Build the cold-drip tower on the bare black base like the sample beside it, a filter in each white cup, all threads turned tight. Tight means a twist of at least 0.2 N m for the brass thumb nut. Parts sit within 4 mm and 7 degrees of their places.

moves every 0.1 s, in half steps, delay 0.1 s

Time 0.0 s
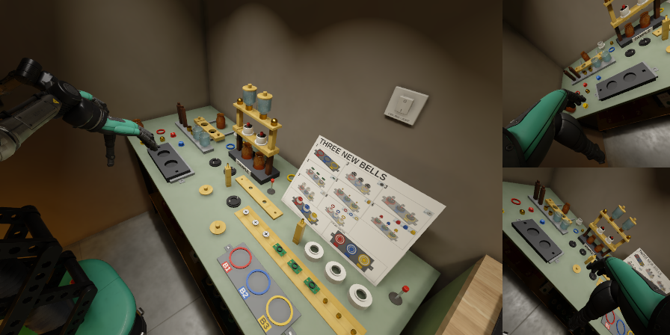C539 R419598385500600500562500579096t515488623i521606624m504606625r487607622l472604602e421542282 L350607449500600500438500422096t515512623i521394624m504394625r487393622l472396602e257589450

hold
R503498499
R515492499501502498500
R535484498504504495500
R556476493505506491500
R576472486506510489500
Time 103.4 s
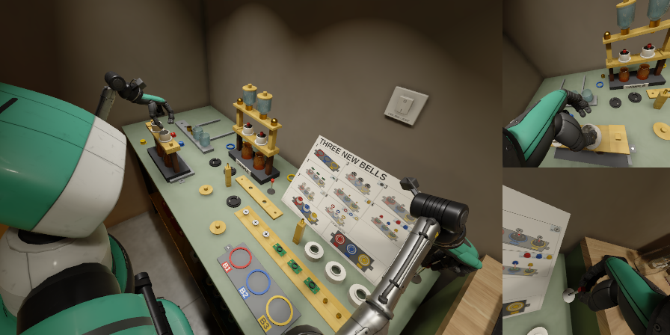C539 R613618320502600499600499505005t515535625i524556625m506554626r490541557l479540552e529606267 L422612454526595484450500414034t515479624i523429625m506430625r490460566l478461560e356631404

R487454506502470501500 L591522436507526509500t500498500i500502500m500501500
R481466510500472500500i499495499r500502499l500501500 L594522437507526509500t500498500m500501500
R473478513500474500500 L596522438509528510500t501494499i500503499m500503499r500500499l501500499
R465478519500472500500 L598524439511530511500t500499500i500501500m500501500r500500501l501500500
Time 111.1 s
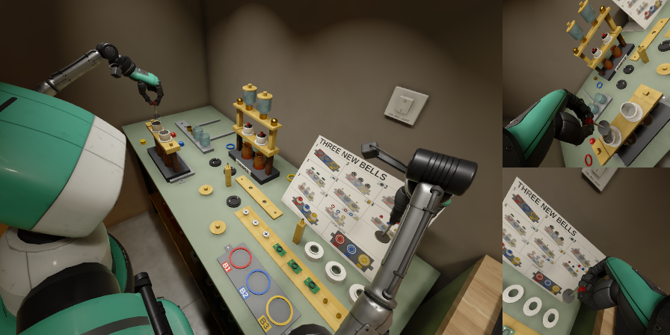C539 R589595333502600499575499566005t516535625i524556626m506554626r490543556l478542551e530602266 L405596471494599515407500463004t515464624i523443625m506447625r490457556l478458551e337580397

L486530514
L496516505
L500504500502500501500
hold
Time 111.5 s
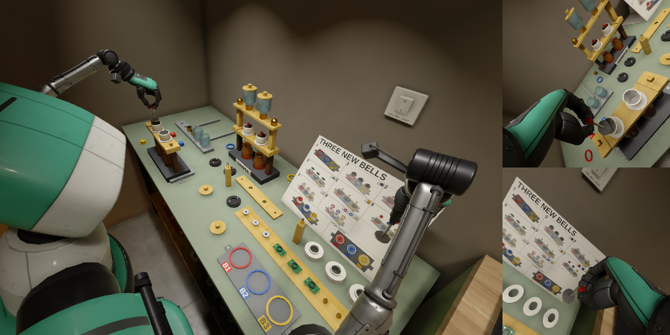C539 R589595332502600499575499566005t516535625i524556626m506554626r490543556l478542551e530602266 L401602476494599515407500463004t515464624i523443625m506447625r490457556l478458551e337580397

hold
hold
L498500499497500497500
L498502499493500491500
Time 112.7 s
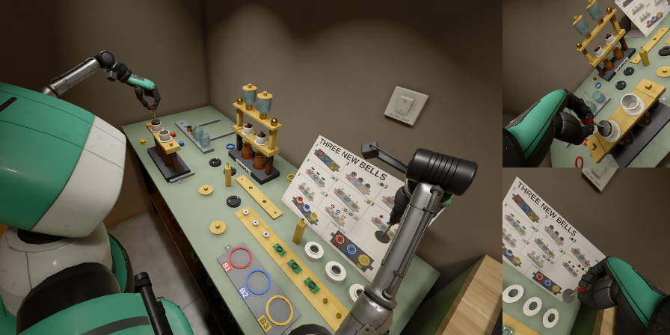C539 R589595332502600499575499566005t516535625i524556626m506554626r490543556l478542551e530602266 L401603475505600506407507463004t515465624i523443625m506447625r490457556l478458551e336582397

hold
L500504500
L499508502501500498500
L499510502
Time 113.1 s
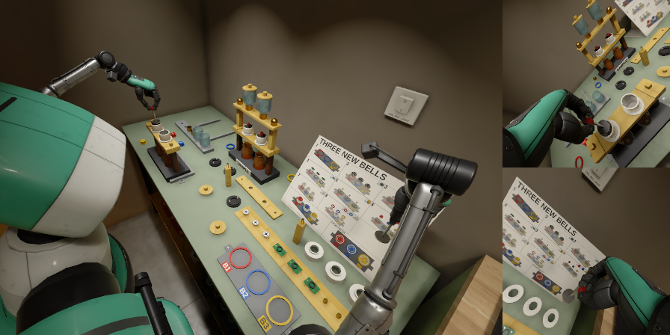C539 R589595332502600499575499566005t516535625i524556626m506554626r490543556l478542551e530602266 L401604475505600506407507463004t516465624i523443626m506447625r490457556l478458551e336582397

L498510499
L501510498
L500512500
L499516502
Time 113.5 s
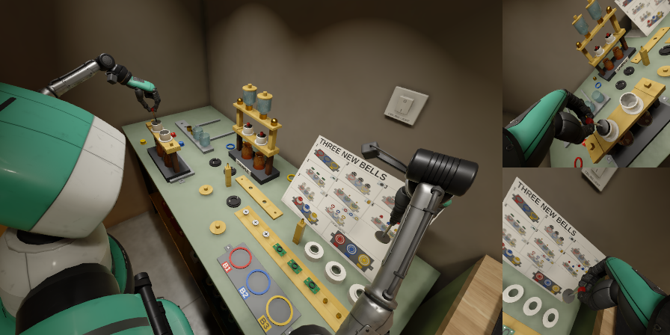C539 R589595332502600499575499566005t516535625i524556626m506554626r490543556l478542551e530602266 L401605475506600506408508463004t516465624i523443626m506448624r490457556l478458551e336582396

L499516502
Rt500509497 L500510500
L501508498
L501508498t501490497m500501500
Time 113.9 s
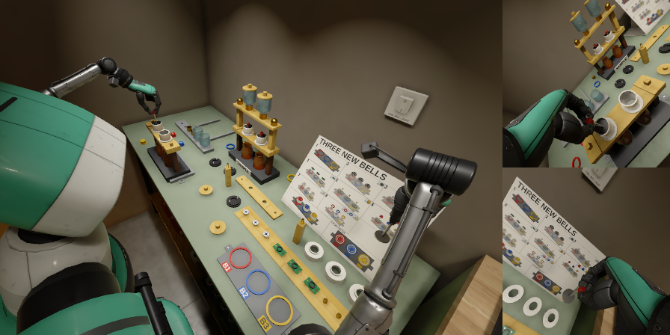C539 R589595333502600499575499566005t515535625i524556626m506554626r490543556l478542551e530602266 L401608475506600506407507463004t516465624i523443626m506448625r490457556l478458551e335582396

L500510500
L498510499
L498510499
L500510500
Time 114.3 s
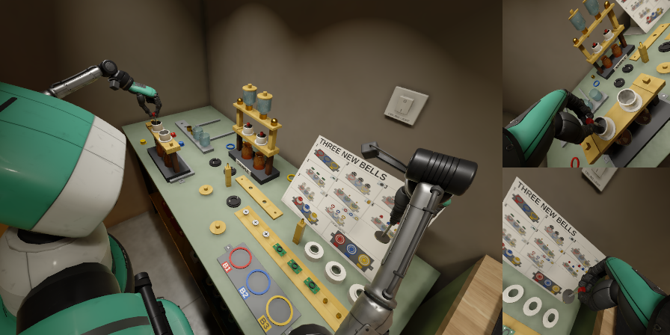C539 R589595333502600499575499566005t515535625i524555626m506554626r490543556l478542551e530602266 L401611475506600506408507463004t516465624i523443626m506448625r490457556l478458551e335582395

L500510500
L500510500
L500510500
L501510498
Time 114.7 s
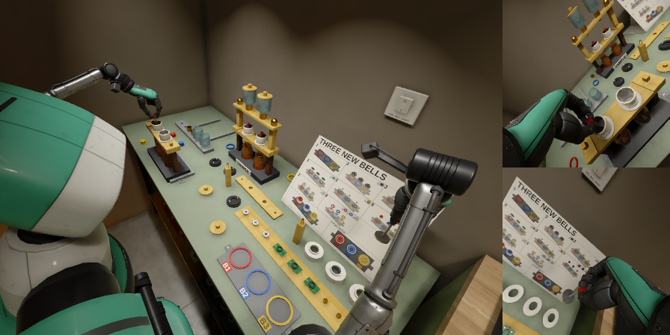C539 R589595332502600499575499566005t515535625i524555626m506554626r490543556l478542551e530602266 L401613475506600506408507463004t516465624i523443626m506448625r490457556l478458551e335582395

L501510498
L500510500
L500510500
L500510500
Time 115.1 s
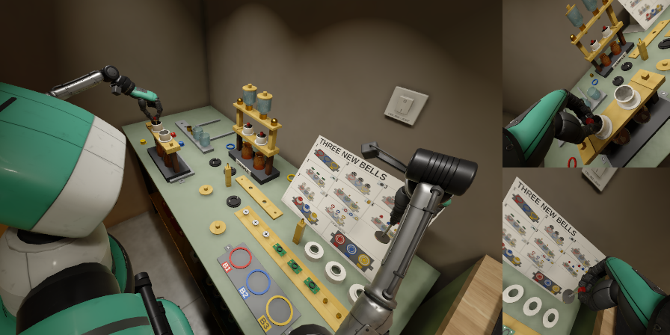C539 R589595332502600499575499566005t515535625i524555626m506554626r490543556l478542551e530602266 L401615475506600506408507463004t516465624i523443626m506448625r490457556l478458551e334582395

L498510499
L498510499
L500510500
L500510500
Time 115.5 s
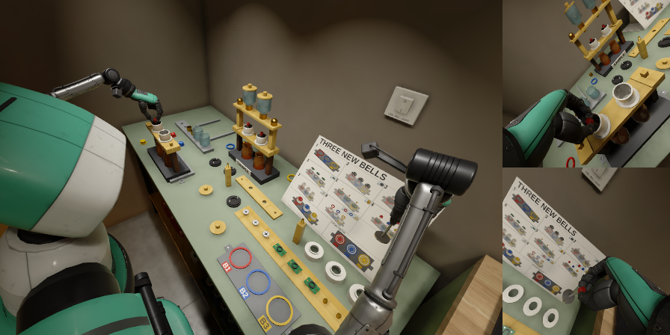C539 R589595332502600499575499566005t515535625i524555626m506554626r490543556l478542551e530602266 L401618475506600506408508463004t516465624i523443626m506448625r490457556l478458551e334582394

L501508498t500490497m500500499
L498506499
hold
hold
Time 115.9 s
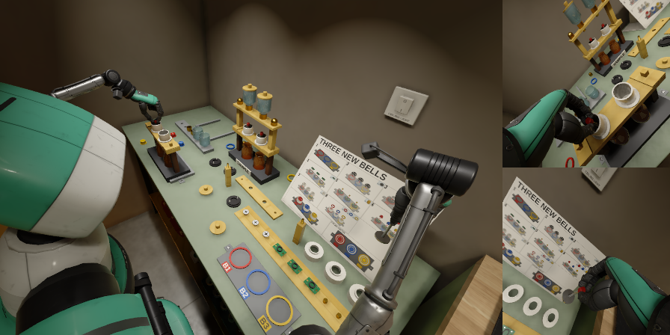C539 R589595332502600499575499566005t515535625i524555626m506554626r490543556l478542551e530602266 L401619475506600506408508463004t515464624i523443626m506447625r490457556l478458551e334582394

hold
L500500500
hold
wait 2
Rt502509497 L500498500
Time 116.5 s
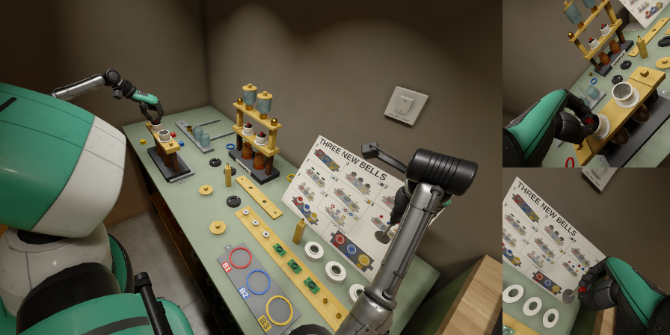C539 R589595332502600499575499566005t515535625i524555626m506554626r490543556l478542551e530602266 L401619475506600506408508463004t515464624i523443626m506447625r490457556l478458551e334582394

hold
hold
hold
L498504499t501493498i499506498m500501500
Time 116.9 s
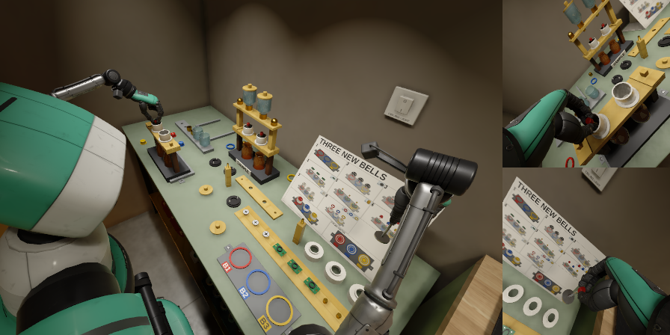C539 R589595332502600499575499566005t515535624i524555626m506554626r490543556l478542551e530602266 L401618475506600506408507463004t515464624i523443626m506447625r490457556l478458551e334582394

L498506499t500498499i500502499m500501500
Lt500501500i500499500m500499500
L500502500t500502500i500499500m500498500
L500490500t500502500i499498500m500497500
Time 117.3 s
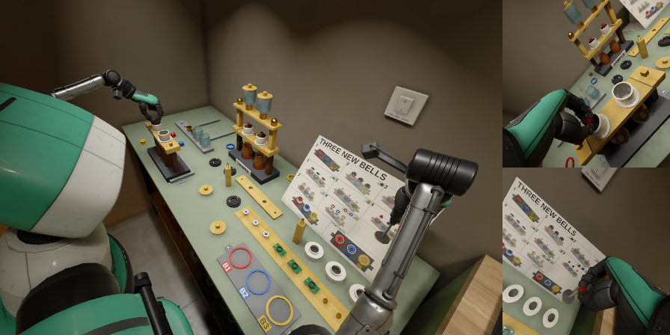C539 R589595332502600499575499566005t515535624i524555626m506554626r490543556l478542551e530602266 L401619475506600506408508463006t515465624i524442626m506447625r490457556l478458551e334582394

L505474498t500502500i499498500m500496500
L523466490t500506500i500493499m500491500r500501502l500501501
L548468482t500503500i500497499m500495500r500503503l500502504
L575478471500498500500t500507500i500493500m500491501r500502506l501503504
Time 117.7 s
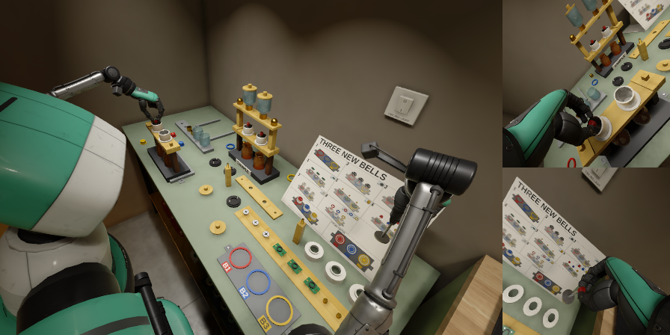C539 R588595333502600499575499566005t515535624i524555626m506554626r490543556l478542551e530602266 L403615475506600506408507463013t515468624i523439626m506442624r490457556l478458551e334582395

L595490463500496500500t500510500i500490500m500489500r500500504l501501505
L605500461500494500500t500509500m500489500r500500503
L607504460498494499500t500505500m500493500r500500502l500500503
L607506455498494499500r500500502l500501502
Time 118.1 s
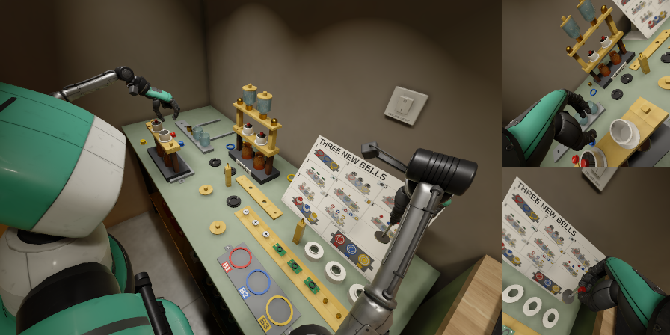C539 R589595332502600499575499566005t515535624i524555626m506554626r490543556l478542551e530602266 L421612468505600506409507460034t515478624i523429625m506429625r490459562l479460556e338582399

L604508452498494499500r500500502l500500502
L599510448498492499500r500500502l500500502
L597512443498492499500
L594512437498492499500r500500502
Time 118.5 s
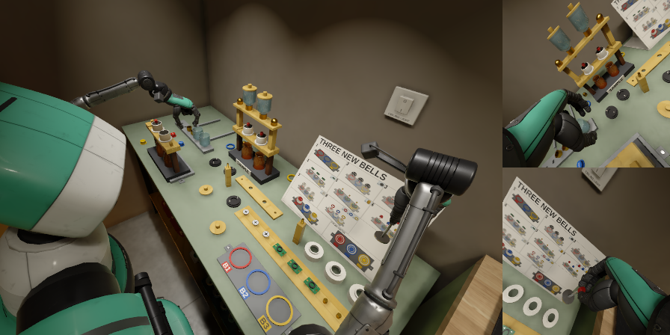C539 R589595332502600499575499566005t515535624i524555626m506554626r490543556l478542551e530602266 L443614458504600505411506455038t515480624i523427625m506427625r490459564l478461559e347589408

L593512435497490501500r500501501
L591512434499490502500e586554537
L588512431500490500500
L586512426498490499500
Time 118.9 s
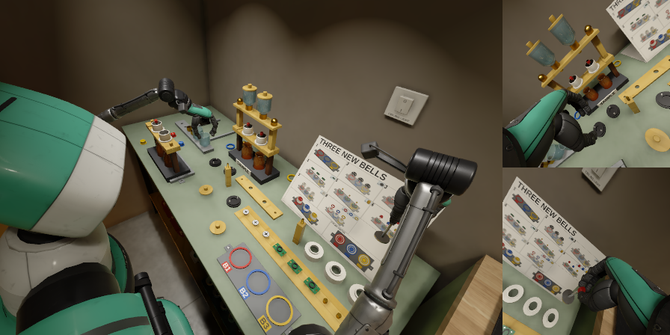C539 R589595333502600499575499566005t515535624i524555626m506554626r490543556l478542551e530602266 L463617444503600504414504449038t515480624i523427625m506427625r490460566l478461560e363602417

L585516423497490501500
L582516424497488501500
L580516424497488501500
L579514421497490501500
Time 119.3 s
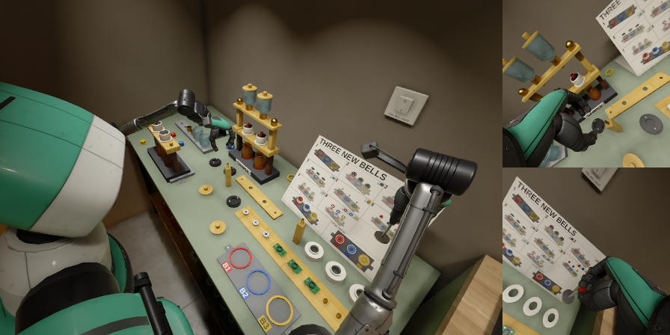C539 R589595332502600499575499566005t515535624i524555626m506554626r490543556l478542551e530602266 L481619428502600503418503442038t515480624i523427625m506427625r490460566l478461560e384610421

L579514421497490501500e600510491
L581516422498490499500e598506484
L581518422500492500500e597506477
L579518421499492502500e598504469
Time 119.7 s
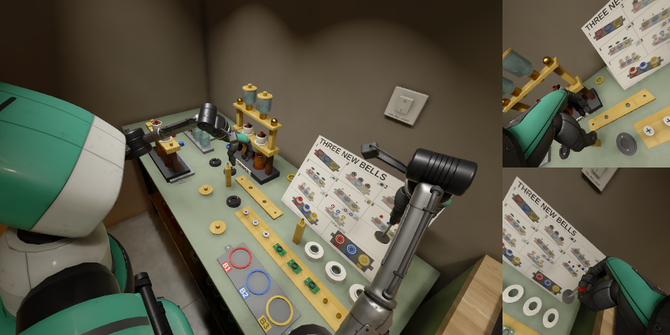C539 R589595332502600499575499566005t515535624i524555626m506554626r490543556l478542551e530602266 L498623412501600502423502436038t515480624i523427625m506427625r490460566l478461560e405613419

L579518423497492501500e593502463
Rt500509498m500498499 L580518424498492499500e589500457
L580518424498494499500e585498451
L579518423498494499500e581496443
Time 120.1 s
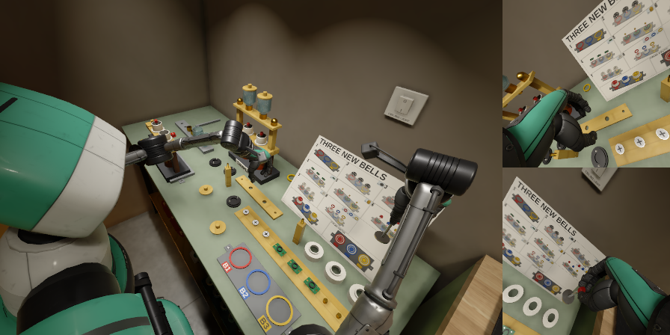C539 R589595332502600499575499566005t515535624i524555626m506554626r490543556l478542551e530602266 L515627395500600501427500431038t515480624i523427625m506427625r490460566l478461560e426613411

L579520423500494500500e577490439
L579522423501496498500e570474441
L580524425501498498500e564472439
L576524430e559482430
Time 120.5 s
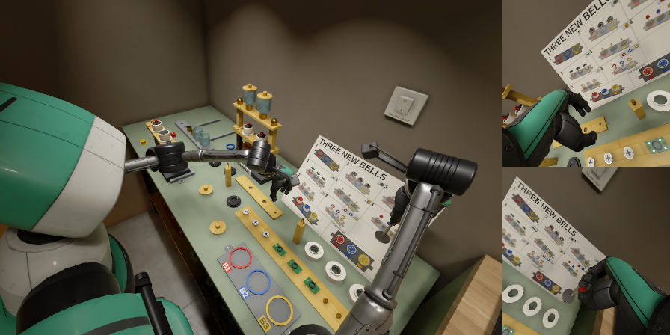C539 R589595332502600499575499566005t515535625i524555626m506554626r490543556l478542551e530602266 L532631379499600500430500428038t515480624i523427625m506427625r490460566l478461560e443610398

L567528436e550492429
L551526451e535488447
L533524470e520486469
L515514489e509490488
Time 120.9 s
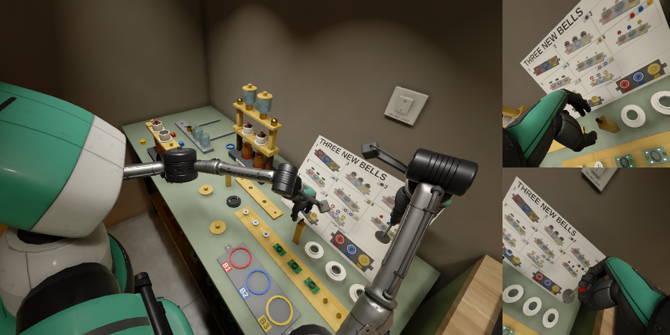C539 R589595332502600499575499566005t515535625i524555626m506554626r490543556l478542551e530602266 L547637365499600501431500428038t515480624i523427625m506427625r490460566l478461560e454606384

hold
hold
hold
L500512500e499496504
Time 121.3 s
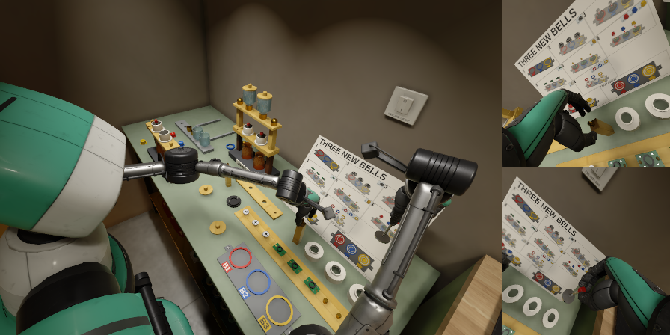C539 R589595332502600499575499566005t515535625i524555626m506554626r490543556l478542551e530602266 L549639364500600500430500428038t515480624i523427625m506427625r490460566l478461560e455605383

L498526499t500498500i500502500m500502500e497494507
Rt502509497 L498532499t500495500i500504500m500504500e497492507
L498530499m500505500e497492507
L498528499t500496500i500504500m500504500e498494506
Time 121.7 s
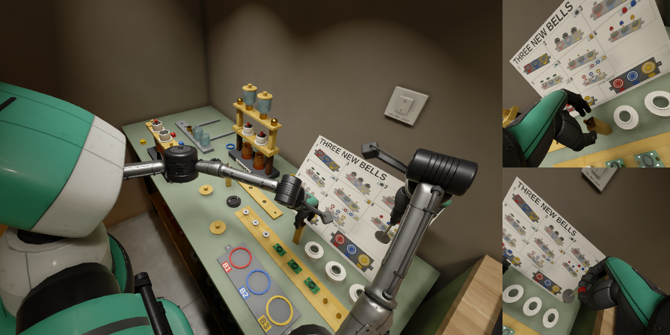C539 R589595332502600499575499566005t515535625i524555626m506554626r490543556l478542551e530602266 L548643364500600501430500428034t515478624i523428625m506428625r490460566l478461560e454604384

L496526499t500496500i500504500m500504500e499500504
L498516499498498499500i500504500m500504500e499500502
Lt500496500i500504500m500504500
L500498500500500500500t500496500i500504500m500505500
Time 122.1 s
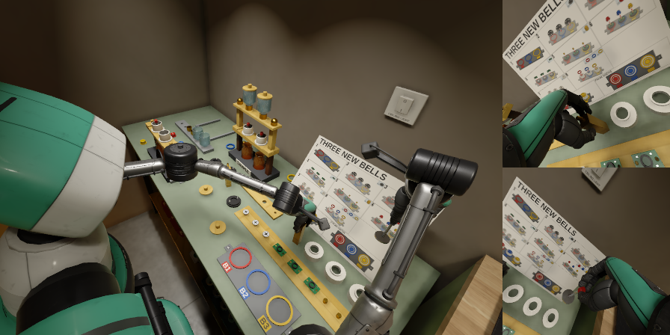C539 R589595332502600499575499566005t515535625i524555626m506554626r490543556l478542551e530602266 L548649363500600500431500428024t515473624i523433625m506434625r490460566l478461560e454603385

Lt500496500i500504500m500505500
Lt500501500i500504500m501500500
Lt500497499i500501500m500501499
Lt501492498i500501499m500503498r500499499l501500499
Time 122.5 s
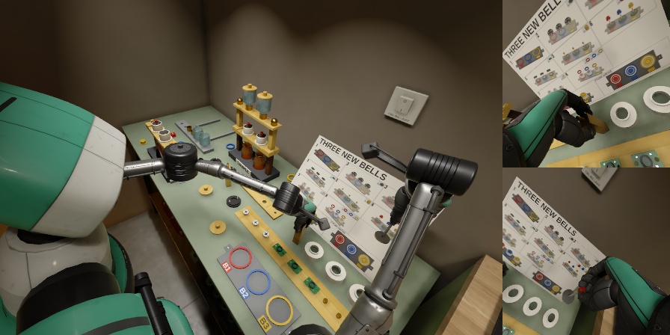C539 R589595332502600499575499566005t515535625i524555626m506554626r490543556l478542551e530602266 L548649363500600500431500428020t515472625i524437625m506437626r490460566l478461560e454603385

Lt501487497i499503499m499505498r500500497l501500497
Lt501488497
Li499505498m500506498r500500497
L498496499i499506498m500506498r500500497l501500497
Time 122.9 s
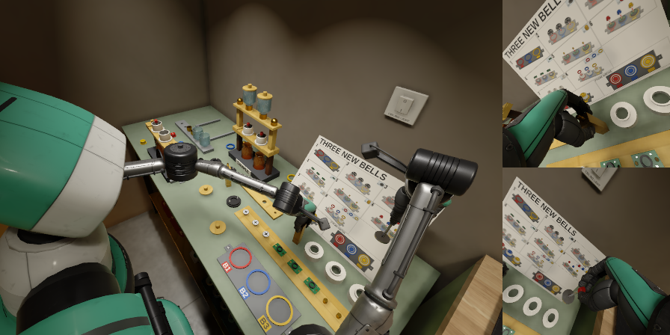C539 R589595332502600499575499566005t515535625i524555626m506554626r490543556l478542551e530602266 L548649363500600500431500428018t515469624i523436625m506437625r491460563l479461557e454603385

L500478500500504500500e498484506
L499454502500510500500r500500497e496472511
L498426506500520500500i500505499r499500497l500500498e490464520
L496406509500528500500e484460526
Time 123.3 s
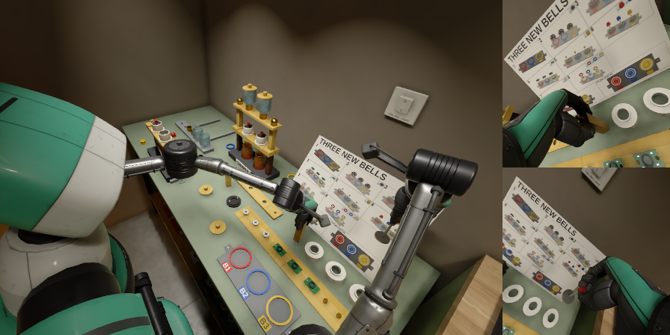C539 R589595332502600499575499566005t515535625i524555626m506554626r490543556l478542551e530602266 L548644364500600500428500430018t515470624i523437625m506437625r491460560l480461555e454600386

L494400517500534500500e480462531
L490408522500538500500r500499498l500499498e476466534
L486422531500538500500
L481432538498538499500
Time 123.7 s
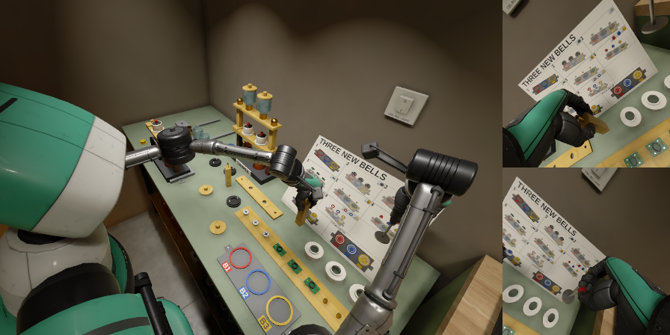C539 R589595332502600499575499566005t515535625i524555626m506554626r490543556l478542551e530602266 L547625367500600500414500449018t515470624i524437625m506437625r490460558l479460553e450592392

L475446542498538499500
L470454544500538500500r500498499l500499499
L465464547500538500500
L461470545500536500500
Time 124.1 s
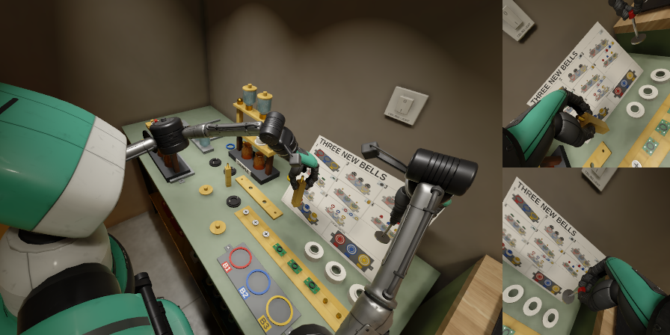C539 R589595332502600499575499566005t515535625i524555626m506554626r490543556l478542551e530602266 L542613375500600500403500475018t515470624i524437625m506437625r490459557l479459551e443590400

L459478546500536500500
L456480548500538500500
L453480551500538500500e461502530
L450476552500538500500
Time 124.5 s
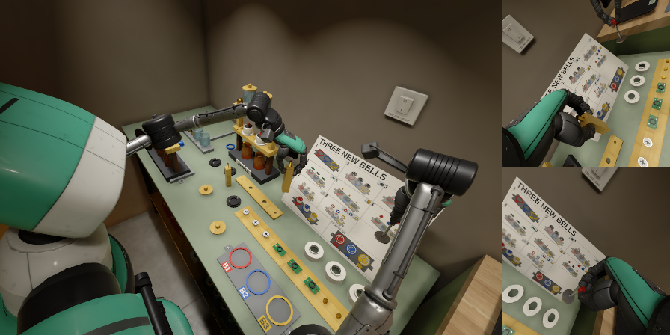C539 R589595332502600499575499566005t515535625i524555626m506554626r490543556l478542551e530602266 L534607385500600500400500503018t515470624i524437625m506437625r490458556l478459551e434592408

L449468555499538502500
L448462557501536503500
L451448556502534501500
L456440549500532500500
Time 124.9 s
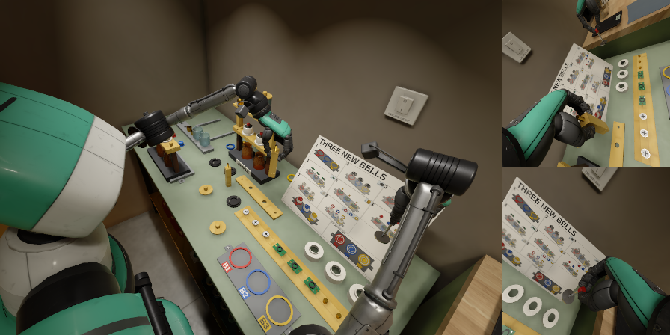C539 R589595332502600499575499566005t515535625i524555626m506554626r490543556l478542551e530602266 L523601397500600500405500530018t515470624i524437625m506437625r490458556l478459551e427592412

L467444537500526500500
L479460522499518502500
L490478509
L497492503
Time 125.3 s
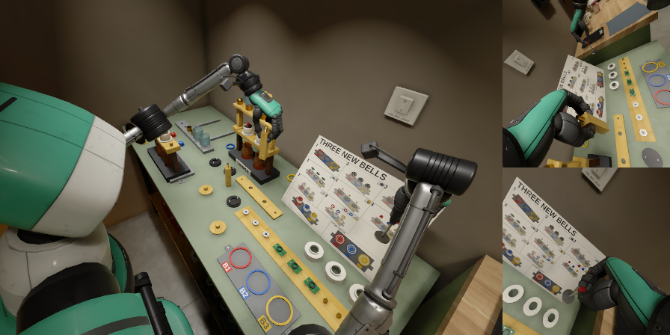C539 R588595332502600499575499566005t515535625i524555626m506554626r490543556l478542551e530602266 L516590405500600500412500548018t515470624i524437625m506437625r490458556l478459551e426587412

hold
hold
hold
B499503500
B498510500
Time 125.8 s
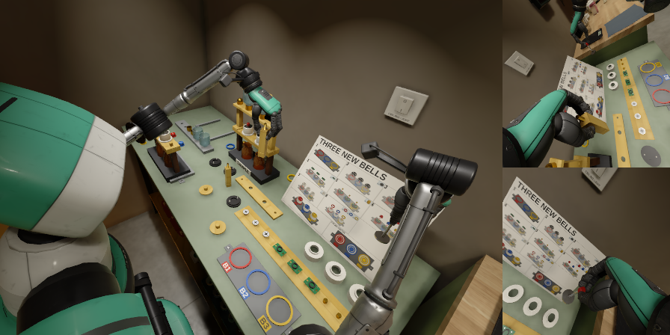C539 R589595332502600499575499566005t515535625i524555626m506554626r490543556l478542551e530602266 L515589406499600500412499548018t515470624i524437625m506437625r490458556l478459551e427586412

B497517500
B495524500
B494531500
B492537500
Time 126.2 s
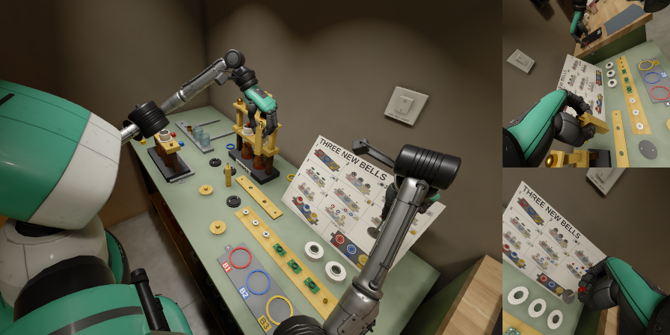C539 R584595337502600499575499566005t515535625i524555626m506554626r490543556l478542551e525602270 L511589410499600500412499548018t515470624i524437625m506437625r490458556l478459551e422586416

B491542500
B490547501
B490552501
B489556501
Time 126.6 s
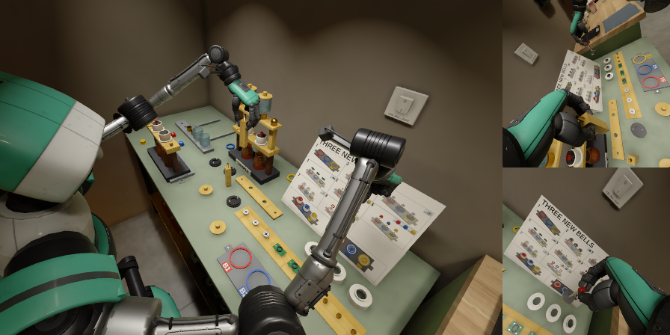C539 R570595348502600499575499566005t515535625i524555626m506554626r490543556l478542551e511602282 L497589421499600500412499548018t515470624i524437625m506437625r490458556l478459551e408586428

B488559500
Lt499490497i499506498r499499500 B487561500
B487563500
B487564501
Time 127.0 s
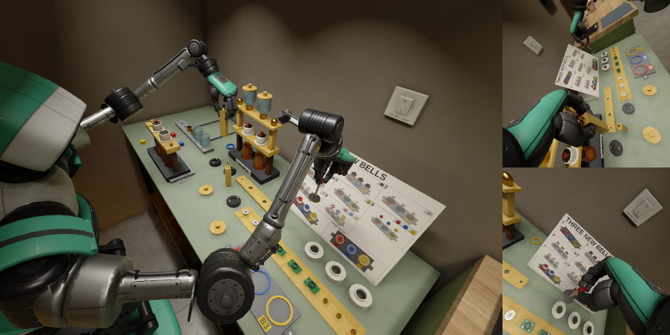C539 R551595366502600499575499566005t515535625i524555626m506554626r490543556l478542551e492602299 L478589439499600500412499548018t515470624i524437625m506437625r490458556l478459551e389586445

B487565501
B487564501
B487563500
Lt502489497i499505499 B488560500
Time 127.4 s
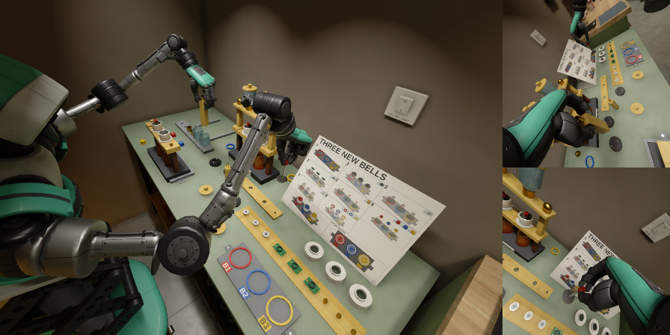C539 R530595385502600499575499567005t515535625i524555626m506554626r490543556l478542551e471602318 L456589458499600500412499548018t514470624i524438625m506437625r490457556l478459551e367586463

B489557500
B489553501
B490549501
B491544500
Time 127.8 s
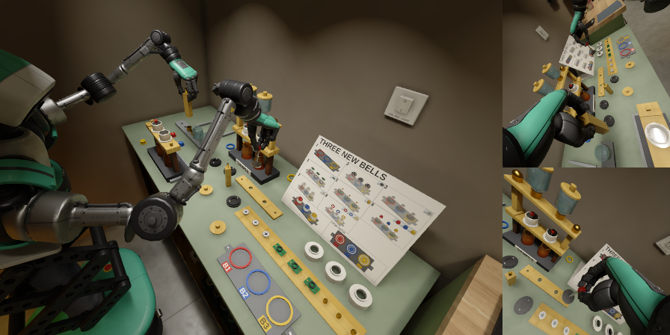C539 R511595402502600499575499567005t515535625i524555626m506554626r490543556l478542551e452602335 L437589474499600500412499548018t515470624i523437625m506437625r490457556l478459551e348586480

B492538500
B493532500
B495526501
B496520500
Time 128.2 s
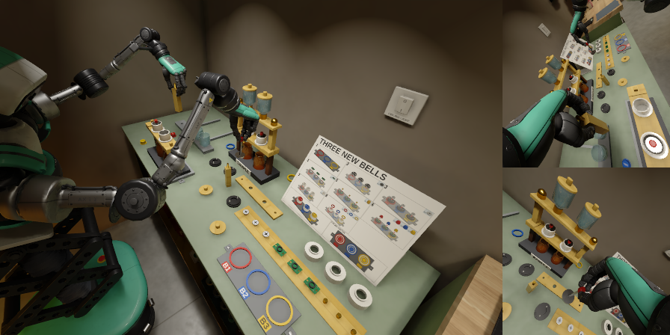C539 R497595413502600499575499567005t515535625i524555626m506554626r490543556l478542551e439602346 L424589486499600499412500548018t515470624i523437625m506437625r490457556l478459551e335586491

B497513500
hold
hold
hold
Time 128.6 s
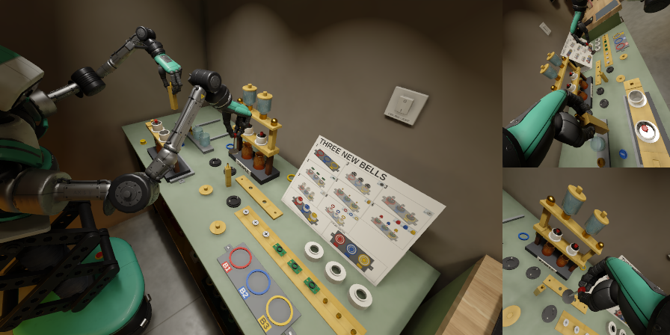C539 R493595417502600499575499567005t515535625i524555626m506554626r490543556l478542551e435602350 L419589490499600499412500548018t515470624i523437625m506437625r490457556l478459551e330586495

hold
hold
hold
hold
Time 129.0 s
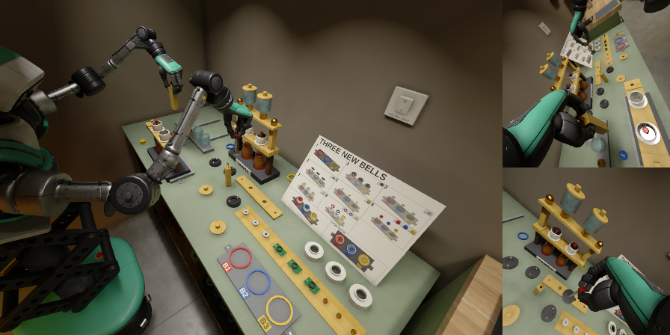C539 R493595417502600499575499567005t515535625i524555626m506554626r490543556l478542551e435602350 L420589489499600500412499548018t515470624i523437625m506437625r490457556l478459551e331586495

hold
R482504508500496500500
R458506520501492498500
R432506534501488498500
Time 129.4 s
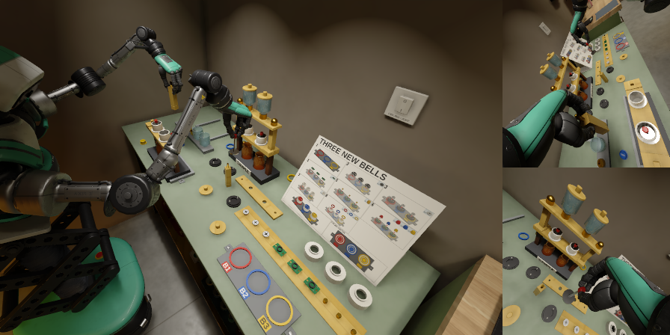C539 R492596417502600499574499568005t515535625i524555626m506554626r490543556l478542551e435602350 L420589489499600500412499548018t515470624i523437625m506437625r490457556l478459551e331586495

R415504545501484498500
R406498550503478499500t501510497i498492497m500497498
R405492552503476499500t502511497m500496498
R406490550501474498500t502512496i498492496
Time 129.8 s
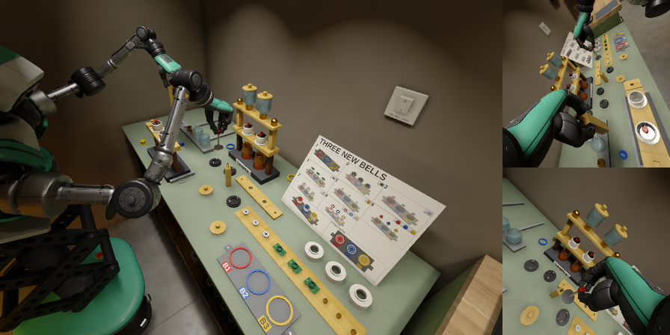C539 R475597427504600501565497576005t515535625i524555626m506554626r490543556l478542551e434607351 L419589489499600500412499548018t515470624i523437625m506437625r490457556l478459551e331586495

R404490549501470498500t501510497m500497499
R405492547503468499500t501509497i499493497m500498499
R403496547504468500500t501508498i499494498
R403498547503470499500
